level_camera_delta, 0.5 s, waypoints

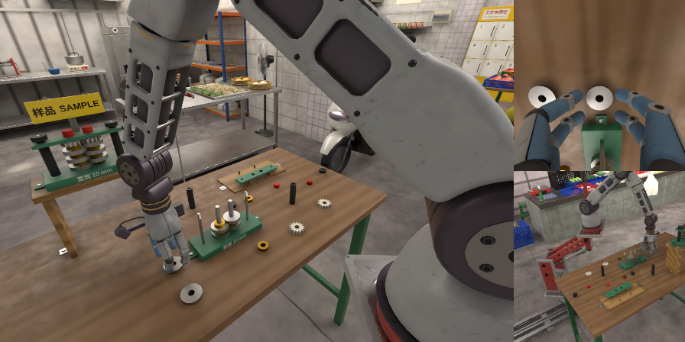R -218 476 437, 1 100 1, -64 0 77, 46, tips 19 -31 147, 18 31 147, -18 31 146, -18 -31 146. Base. Camera 516, -1 49 87, 100 2 0

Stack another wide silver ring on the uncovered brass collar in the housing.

R498526500500500500501t500500500i500500500m500500500r500500500
